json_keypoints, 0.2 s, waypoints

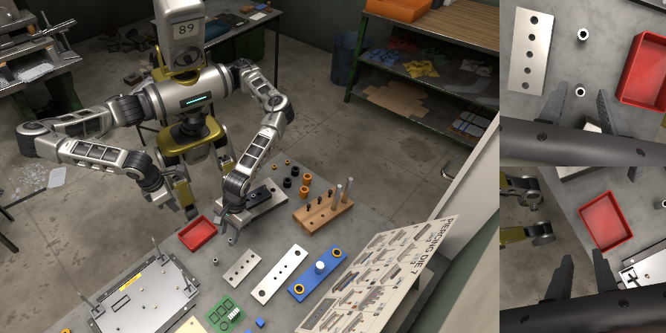R 380 -215 144, 1 25 -97, 100 -4 0, 27. L 517 -100 59, 8 -25 -96, -95 -31 0, 40. Base. Camera 1025 -283 935, -61 32 -73, 50 87 -3
{"right": {"points": [378.6, -245.1, 259.8, 356.4, -213.9, 143.7, 403.0, -215.6, 143.7]}, "left": {"points": [507.1, -69.8, 175.2, 488.4, -109.0, 59.4, 545.3, -90.5, 59.4]}, "base": [0.0, 0.0, 0.000]}

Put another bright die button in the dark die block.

{"right": {"points": [378.7, -245.0, 259.7, 356.4, -213.8, 143.6, 403.1, -215.5, 143.6]}, "left": {"points": [507.9, -69.4, 167.1, 489.3, -108.6, 51.3, 546.3, -90.1, 51.4]}}
